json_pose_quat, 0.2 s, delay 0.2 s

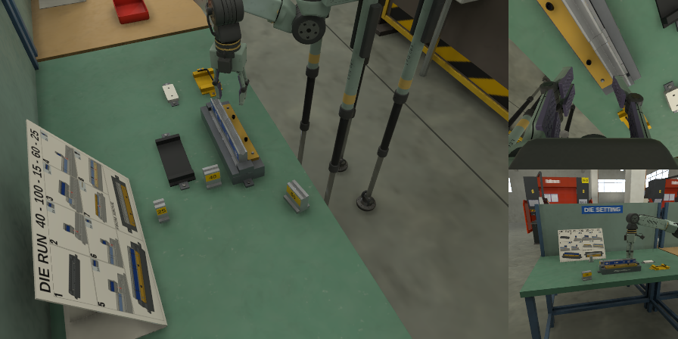R 580 237 128, 0 0 -100, 83 -56 0, 56. Base. Camera 845 1095 824, -24 -62 -75, -93 37 0
{"arm": {"position": [0.580, 0.237, 0.128], "rotation": [0.001, 0.882, 0.472, 0.000], "gripper": 0.056}, "base": [0.000, 0.000, 0.000]}

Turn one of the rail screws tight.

{"arm": {"position": [0.596, 0.227, 0.107], "rotation": [-0.002, 0.742, 0.670, 0.000], "gripper": 0.064}}
